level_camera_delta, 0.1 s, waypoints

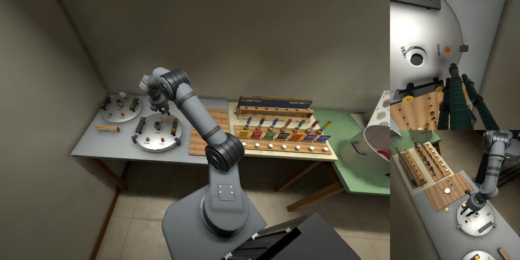R -187 695 717, 9 93 36, -65 -22 73, 37. Base. Head -28 51. Camera 832, 0 78 63, 100 0 0

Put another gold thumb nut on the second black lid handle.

R606551550486521503501 B500500500 E502500
